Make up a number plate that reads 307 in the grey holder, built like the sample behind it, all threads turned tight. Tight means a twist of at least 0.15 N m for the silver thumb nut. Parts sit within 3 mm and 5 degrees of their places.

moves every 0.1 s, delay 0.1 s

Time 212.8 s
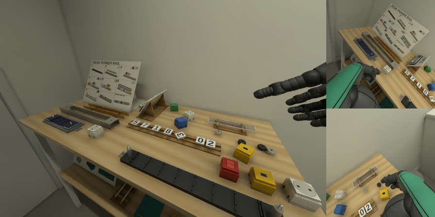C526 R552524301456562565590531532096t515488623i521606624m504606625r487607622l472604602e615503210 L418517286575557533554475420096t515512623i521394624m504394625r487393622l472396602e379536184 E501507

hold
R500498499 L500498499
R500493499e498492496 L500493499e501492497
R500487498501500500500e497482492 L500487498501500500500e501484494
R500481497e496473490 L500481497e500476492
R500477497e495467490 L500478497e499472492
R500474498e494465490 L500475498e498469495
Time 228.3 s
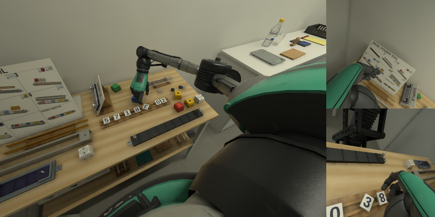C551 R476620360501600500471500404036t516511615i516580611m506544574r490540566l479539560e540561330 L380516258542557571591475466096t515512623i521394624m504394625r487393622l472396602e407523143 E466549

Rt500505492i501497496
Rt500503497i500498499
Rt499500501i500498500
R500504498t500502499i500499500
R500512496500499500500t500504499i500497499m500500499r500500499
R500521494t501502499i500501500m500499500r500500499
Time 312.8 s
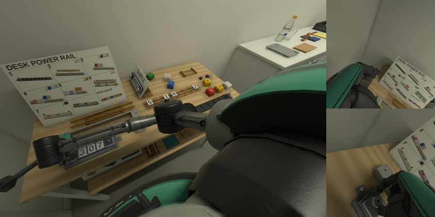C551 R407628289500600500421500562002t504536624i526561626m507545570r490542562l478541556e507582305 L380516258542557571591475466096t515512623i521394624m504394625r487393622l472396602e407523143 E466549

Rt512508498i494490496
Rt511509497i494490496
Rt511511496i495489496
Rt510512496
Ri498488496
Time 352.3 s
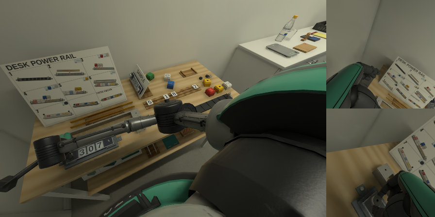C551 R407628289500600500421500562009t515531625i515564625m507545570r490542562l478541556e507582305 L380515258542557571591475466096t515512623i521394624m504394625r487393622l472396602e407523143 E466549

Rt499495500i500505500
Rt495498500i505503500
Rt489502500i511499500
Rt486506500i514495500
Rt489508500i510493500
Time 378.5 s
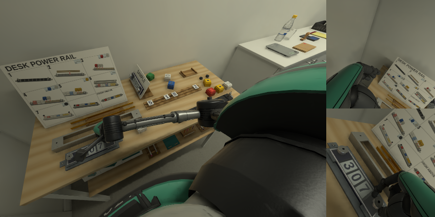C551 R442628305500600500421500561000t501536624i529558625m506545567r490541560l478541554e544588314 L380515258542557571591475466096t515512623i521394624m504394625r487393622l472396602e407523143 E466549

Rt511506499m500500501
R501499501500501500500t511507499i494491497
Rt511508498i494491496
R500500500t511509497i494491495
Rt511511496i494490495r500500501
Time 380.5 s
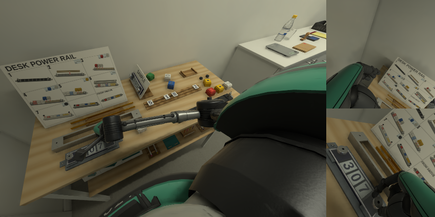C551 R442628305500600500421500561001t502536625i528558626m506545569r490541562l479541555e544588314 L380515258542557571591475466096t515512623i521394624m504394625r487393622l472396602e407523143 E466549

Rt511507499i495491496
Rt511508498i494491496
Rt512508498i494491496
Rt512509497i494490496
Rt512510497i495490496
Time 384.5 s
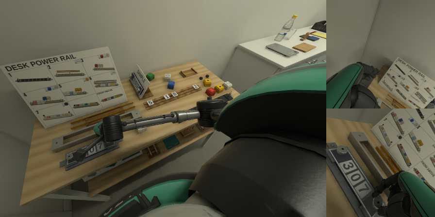C551 R442628305500600500421500561002t503535625i527558626m506545569r490541562l479541555e544588314 L380515258542557571591475466096t515512623i521394624m504394625r487393622l472396602e407523144 E466549

Rt511508498i494491496
Rt512508497i494491496
Rt512509497i494490496
Rt512510497i495489496
Rt510512496i495489496
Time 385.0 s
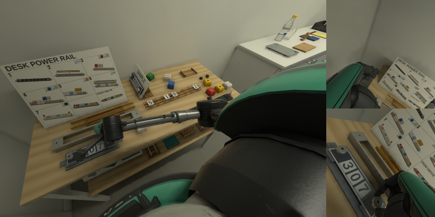C551 R442628305500600500421500561008t509530625i521562626m506545569r490541562l479541555e544588314 L380515258542557571591475466096t515512623i521394624m504394625r487393622l472396602e407523143 E466549

Rt509513496
Rt503499500i498502500
Rt502496500i500505500
Rt500496500i500505500
Rt496497500i504503500
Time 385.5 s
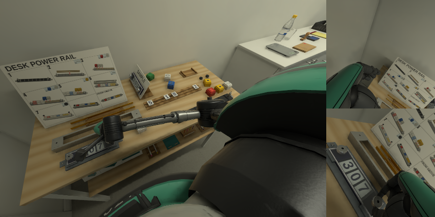C551 R442628305500600500421500561013t515527625i515565626m507545569r490541562l479541555e544588314 L380515258542557571591475466096t515512623i521394624m504394625r487393622l472396602e407523143 E466549

Rt490501500i510499500
Rt486505500i513495500
Rt488507500i512493500
Rt495509499i504492499
Rt504511499i497490498
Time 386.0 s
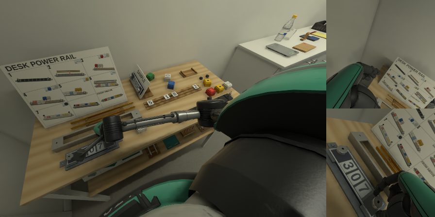C551 R442628305500600500421500561010t501529625i529563626m506545569r490541562l479541555e544588314 L380515258542557571591475466096t515512623i521394624m504394625r487393622l472396602e407523143 E466549

Rt510513498i493487496
Rt511507499i494490497
Rt511507499i495491497
Rt511507499i495491497
Rt511508498i495491496
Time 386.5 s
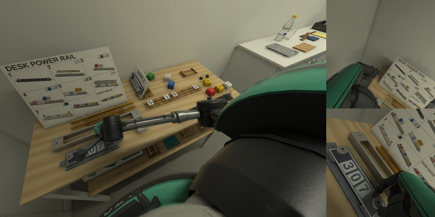C551 R442628305500600500421500561003t503534624i527558626m506545569r490541562l479541555e544588314 L380515258542557571591475466096t515512623i521394624m504394625r487393622l472396602e407523143 E466549

Rt511508498i494491496
Rt512509497i494491496
Rt512510497i494490496
Rt511511497i495489496
hold
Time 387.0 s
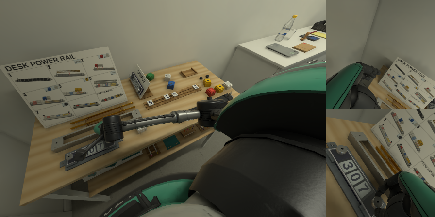C551 R442628305500600500421500561008t509530625i520562626m506545569r490541562l479541555e544588314 L380515258542557571591475466096t515512623i521394624m504394625r487393622l472396602e407523143 E466549

Rt504500500i497501500
Rt502497500i499504500
Rt502495500i500505500
Rt499497499i502504499
Rt492500500i507501500
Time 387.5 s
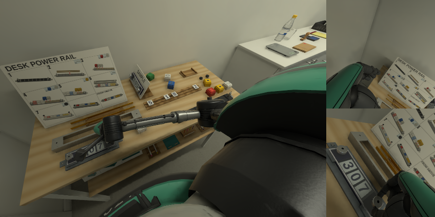C551 R442628305500600500421500561015t515525625i516566625m506545569r490541562l479541555e544588314 L380515258542557571591475466096t515512623i521394624m504394625r487393622l472396602e407523143 E466549

Rt487504500i512497500
Rt486507500i513493500
Rt492508500i508492500
Rt501510499i500491499
Rt508512498i494488497
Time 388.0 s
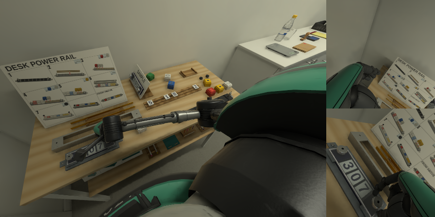C551 R442628305500600500421500561006t499532625i531560625m506545569r490541562l479541555e544588314 L380515258542557571591475466096t515512623i521394624m504394625r487393622l472396602e407523143 E466549

Rt510512498i493487496
Rt511507499i495491497
Ri495491497
Rt511507499i494492497
Rt512508498i494491496
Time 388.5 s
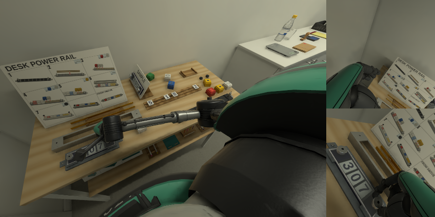C551 R442628305500600500421500561002t503534624i527558626m506545569r490541562l479541555e544588314 L380515258542557571591475466096t515512623i521394624m504394625r487393622l472396602e407523143 E466549

Ri494491495
Rt512510497i494490496
Rt512511496i495489496
Rt511512496i496489496
hold
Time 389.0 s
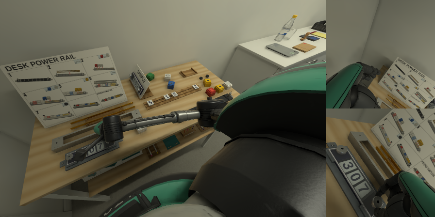C551 R442628305500600500421500561009t512530625i518562626m506545569r490541562l479541555e544588314 L380515258542557571591475466096t515512623i521394624m504394625r487393622l472396602e407523143 E466549

Rt502498500i498502500
Rt501496500i499505500
Rt500496500i501505500
Rt495498500i505503500
Rt489502500i511499500
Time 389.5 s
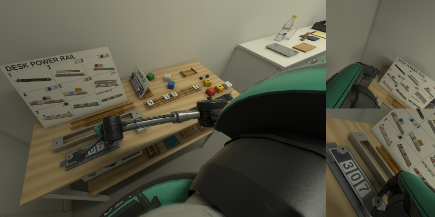C551 R442628305500600500421500561015t514525625i516567625m506545569r490541562l479541555e544588314 L380515258542557571591475466096t515512623i521394624m504394625r487393622l472396602e407523144 E466549

Rt486506500i513494500
Rt489508500i510492500
Rt497509499i503492499
Rt505511499i496489498
Rt510512498i493488496
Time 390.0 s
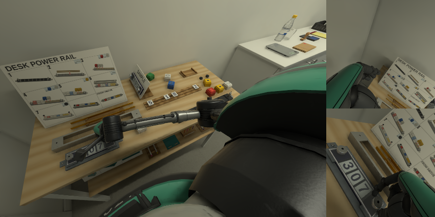C551 R442628305500600500421500561003t500534624i530559625m506545569r490541562l479541555e544588314 L380515258542557571591475466096t515512623i521394624m504394625r487393622l472396602e407523143 E466549

Rt511507499i494490497
Ri495491497
Rt511506499i495491497
Rt511507498i494491496
Rt512508498i494491496
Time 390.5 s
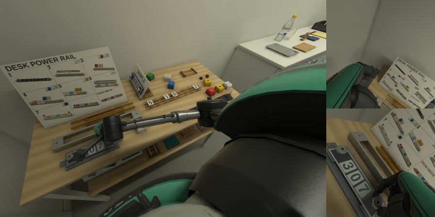C551 R442628305500600500421500561004t504533624i526559626m506545569r490541562l479541555e544588314 L380515258542557571591475466096t515512623i521394624m504394625r487393622l472396602e407523143 E466549

Rt512510497i494490495
Rt511511497i494490496
Rt510512496
Rt509513496
Rt503499500i498501500
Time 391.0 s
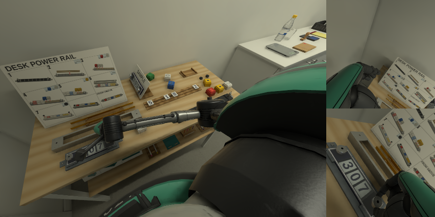C551 R442628305500600500421500561009t512530625i517562625m506545569r490541562l479541555e544588314 L380515258542557571591475466096t515512623i521394624m504394625r487393622l472396602e407523143 E466549

Rt502496500i499504500
Rt501495500i499505500
Rt498497500i503503500
Rt491500500i508500500
Rt486505500i513496500
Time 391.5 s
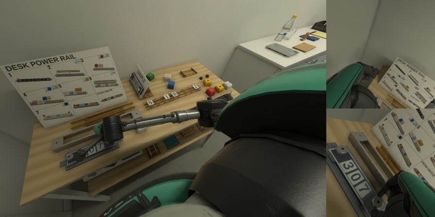C551 R442628305500600500421500561016t513525625i517567626m506545569r490541562l479541555e544588314 L380515258542557571591475466096t515512623i521394624m504394625r487393622l472396602e407523144 E466549

Rt487508500i513493500
Rt494509499i507493499
Rt503510499i499490498
Rt509512499i493488497
Rt510511499i493488497
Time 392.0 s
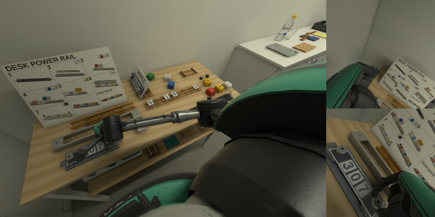C551 R442628305500600500421500561001t502535624i530558625m506545569r490541562l479541555e544588314 L380515258542557571591475466096t515512623i521394624m504394625r487393622l472396602e407523144 E466549

Rt510507499i494491497
Rt511506499
Rt511507498i494491496
Rt511508498i494491496
Rt511509497i493491496
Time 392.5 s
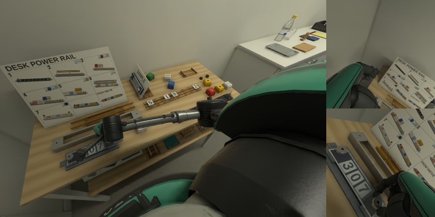C551 R442628305500600500421500561004t505533625i526560626m506545569r490541562l479541555e544588314 L380515258542557571591475466096t515512623i521394624m504394625r487393622l472396602e407523143 E466549

Rt511510497i494490496
Rt511512496i495489496
Rt510513496i497488496
Ri499488496
Rt502498500i499503500
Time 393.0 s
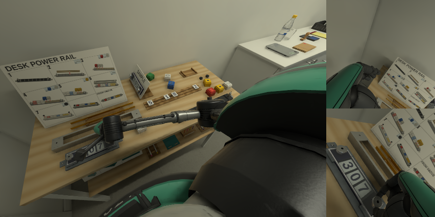C551 R442628305500600500421500561009t514529625i516562626m506545569r490541562l479541555e544588314 L380515258542557571591475466096t515512623i521394624m504394625r487393622l472396602e407523143 E466549

Rt500495500i499506500
Rt498496500i501505500
Rt493499500i506502500
Rt488503500i512497500
Rt486507500i513494500
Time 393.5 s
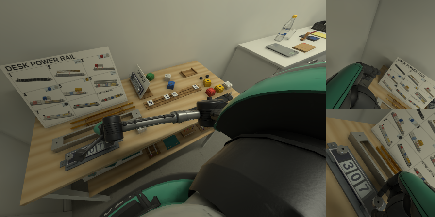C551 R442628305500600500421500561016t512525625i517567626m506545569r490541562l479541555e544588314 L380515258542557571591475466096t515512623i521394624m504394625r487393622l472396602e407523144 E466549

Rt491508499i509493499
Rt499509499i502492499
Rt507511499i496489498
Rt510512499i493487497
Rt510507500i494490497
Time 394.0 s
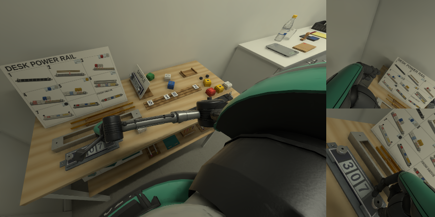C551 R442628305500600500421500561001t502536624i529558625m506545569r490541562l479541555e544588314 L380515258542557571591475466096t515512623i521394624m504394625r487393622l472396602e407523144 E466549

Rt510506499
Rt511507498i494491496
Rt511507498i494491496
Rt511508497i493491495
Rt511510497i494490496
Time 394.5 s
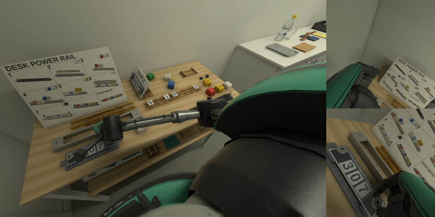C551 R442628305500600500421500561005t506532625i525560626m506545569r490541562l479541555e544588314 L380515258542557571591475466096t515512623i521394624m504394625r487393622l472396602e407523143 E466549

Rt511511497i495489496
Rt510512496i496489496
Rt509513496
Rt503499500i498502500
Rt501496500i499505500
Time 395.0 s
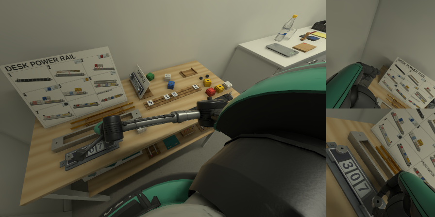C551 R442628305500600500421500561009t514529624i516562625m506545569r490541562l479541555e544588314 L380515258542557571591475466096t515512623i521394624m504394625r487393622l472396602e407523143 E466549

Rt500495500i500505500
Rt496497500i504503500
Rt490501500i510499500
Rt486506500i513495500
Rt488508500i512493500
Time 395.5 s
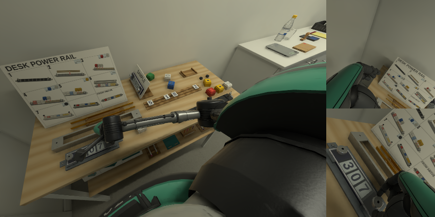C551 R442628305500600500421500561015t508525625i523567626m506545569r490541562l479541555e544588314 L380515258542557571591475466096t515512623i521394624m504394625r487393622l472396602e407523144 E466549

Rt496509499i505492499
Rt504511499i497490498
Rt510512499i493487497
Rt511507499i494490497
Ri495491497
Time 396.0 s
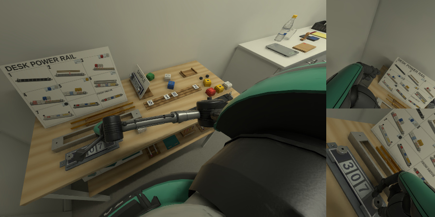C551 R442628305500600500421500561001t502536624i529558625m506545569r490541562l479541555e544588314 L380515258542557571591475466096t515512623i521394624m504394625r487393622l472396602e407523144 E466549

Rt510507499i494491497
Rt511507498i494491496
Rt511508498i494491496
Rt512509497i494490495
Rt511511497i494490496
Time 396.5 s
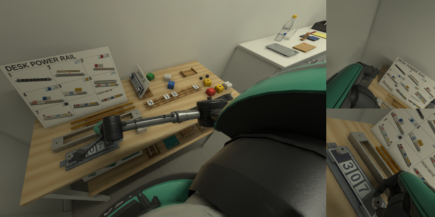C551 R442628305500600500421500561006t506531625i524560626m506545569r490541562l479541555e544588314 L380515258542557571591475466096t515512623i521394624m504394625r487393622l472396602e407523143 E466549

Rt511512496i495489496
Rt510513496
Rt504500500i498501500
Rt502497500i499504500
Rt501496500i499505500
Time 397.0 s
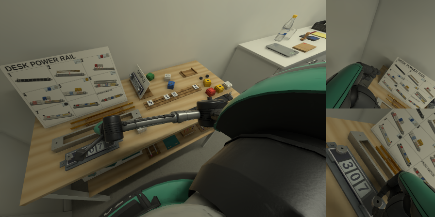C551 R442628305500600500421500561010t514529625i516563626m506545569r490541562l479541555e544588314 L380515258542557571591475466096t515512623i521394624m504394625r487393622l472396602e407523143 E466549

Rt499497500i502504500
Rt492500500i507501500
Rt487504500i512496500
Rt486507500i513493500
Rt492508499i508492499
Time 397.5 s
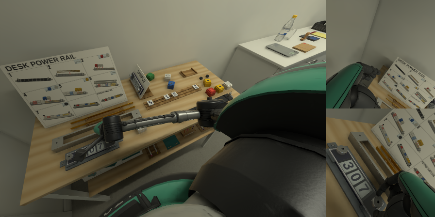C551 R442628305500600500421500561014t507526625i523566626m506545569r490541562l479541555e544588314 L380515258542557571591475466096t515512623i521394624m504394625r487393622l472396602e407523143 E466549

Rt500509499i500491498
Rt508512499i494489497
Rt510512499i493488497
Rt511507500i495491498
Rt511507499i495491497
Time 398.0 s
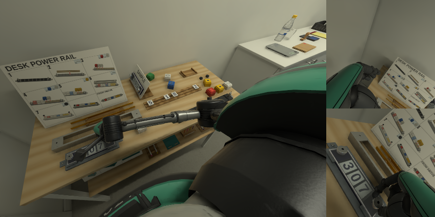C551 R442628305500600500421500561001t502536625i528558625m506545569r490541562l479541555e544588314 L380515258542557571591475466096t515512623i521394624m504394625r487393622l472396602e407523144 E466549

Rt511507498i494491496
Rt511508498i494491496
Rt512509497i494491496
Rt512510497i495490496
Rt512512496i495490496
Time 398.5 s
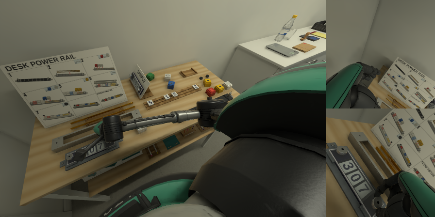C551 R442628305500600500421500561007t507530625i522561626m506545569r490541562l479541555e544588314 L380515258542557571591475466096t515512623i521394624m504394625r487393622l472396602e407523143 E466549

Ri496489496
Rt509514496
Rt502499500i498502500
Rt501496500i500505500
Rt499496500i501505500
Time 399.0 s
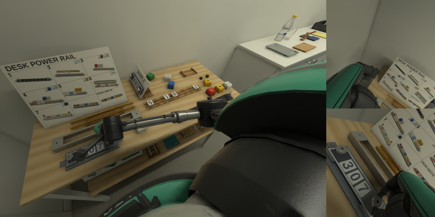C551 R442628305500600500421500561011t515528625i515564626m506545569r490541562l479541555e544588314 L380515258542557571591475466096t515512623i521394624m504394625r487393622l472396602e407523143 E466549

R500500500t495498500i505503500
Rt489502500i511499500
Rt486506500i513494500
Rt489508499i510492499
Rt497509499i503492499
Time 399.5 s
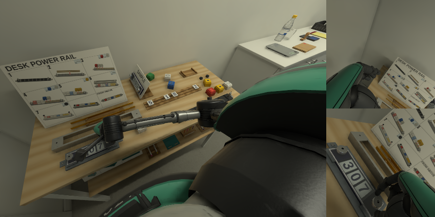C551 R442628305500600500421500561011t502528625i528564626m506545569r490541562l479541555e544588314 L380515258542557571591475466096t515512623i521394624m504394625r487393622l472396602e407523143 E466549

Rt505511499i496490498
Rt510512499i493487497
Rt511507500i494490497
Ri495491497
Rt511507498i495491496
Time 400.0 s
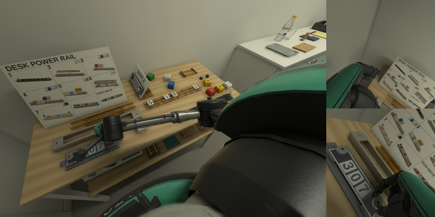C551 R442628305500600500421500561001t502535625i528558626m506545569r490541562l479541555e544588314 L380515258542557571591475466096t515512623i521394624m504394625r487393622l472396602e407523144 E466549

Rt511508498i494491496
Rt511508497
Rt512509497i494490496
Ri494489496
Rt511512496
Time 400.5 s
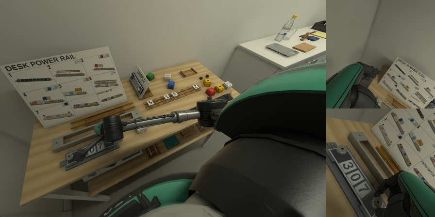C551 R442628305500600500421500561008t508530625i522561626m506545569r490541562l479541555e544588314 L380515258542557571591475466096t515512623i521394624m504394625r487393622l472396602e407523143 E466549

Ri497488496
Rt503499500i497501500
Rt502497500i499504500
Rt501496500i500505500
Rt497497499i503504499
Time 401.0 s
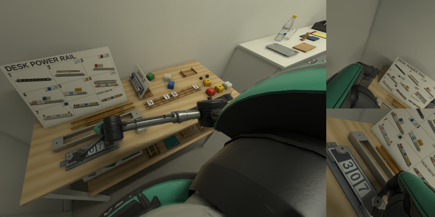C551 R442628305500600500421500561012t514527625i515564626m506545569r490541562l479541555e544588314 L380515258542557571591475466096t515512623i521394624m504394625r487393622l472396602e407523143 E466549

Rt491500500i508500500
Rt487504500i513496500
Rt487507500i513493500
Rt493508499i506492499
Rt502510499i499491498
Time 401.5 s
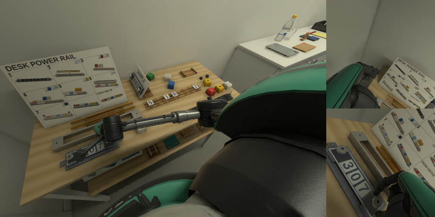C551 R442628305500600500421500561011t502528625i529563626m506545569r490541562l479541555e544588314 L380515258542557571591475466096t515512623i521394624m504394625r487393622l472396602e407523143 E466549

Rt509512499i494488497
Rt510512499i493488497
Rt510507500i494491498
Rt510507499i494492497
Rt511507499
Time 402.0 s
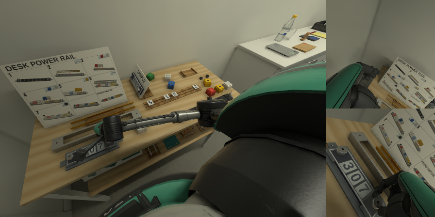C551 R442628305500600500421500561001t502535624i528558626m506545569r490541562l479541555e544588314 L380515258542557571591475466096t515512623i521394624m504394625r487393622l472396602e407523144 E466549

Rt511508498i494491496
Rt512509497
Rt512510496i494490495
Rt511512496
Rt510513496i496489496
